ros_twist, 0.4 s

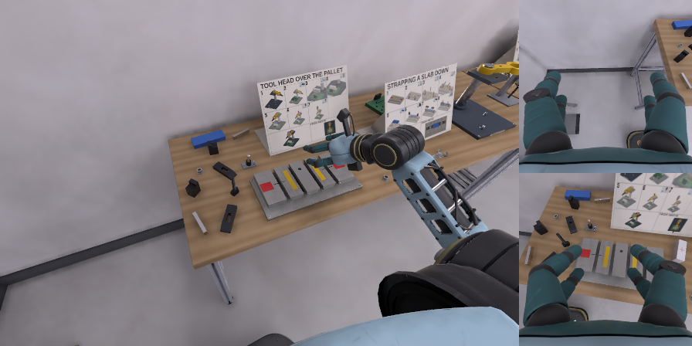R 468 -373 1082, 76 9 -65, 11 -99 0, 62, tips 19 -38 131, 19 40 132, -19 40 132, -19 -40 132. L 437 436 1138, 76 -7 -65, -9 -100 0, 112, tips 19 66 131, 19 -66 131, -19 -66 131, -19 66 131. Base. Head -24 49. Camera 122 -32 1515, 59 -27 -76, -41 -91 0

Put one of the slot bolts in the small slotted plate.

right_twist: {linear: {x: 0.084, y: 0.184, z: -0.144}, angular: {x: -0.01, y: -0.01, z: 0.08}}
right_gripper: {position: 0.031}
right_thumb: {thumb_x: 0.000, thumb_y: 0.022, thumb_z: 0.000}
right_index: {index_x: 0.000, index_y: -0.034, index_z: 0.000}
right_middle: {middle_x: 0.000, middle_y: -0.034, middle_z: 0.000}
right_ring: {ring_x: 0.000, ring_y: 0.034, ring_z: 0.000}
left_twist: {linear: {x: 0.001, y: 0.001, z: -0.001}, angular: {x: 0.00, y: 0.00, z: 0.00}}
left_gripper: {position: 0.112}
left_thumb: {thumb_x: 0.000, thumb_y: 0.000, thumb_z: 0.000}
left_index: {index_x: 0.000, index_y: 0.000, index_z: 0.000}
left_middle: {middle_x: 0.000, middle_y: 0.000, middle_z: 0.000}
left_ring: {ring_x: 0.000, ring_y: 0.000, ring_z: 0.000}
cmd_vel: {linear: {x: 0.000, y: 0.000}, angular: {z: 0.000}}
head: {pan: 0.00, tilt: 0.00}
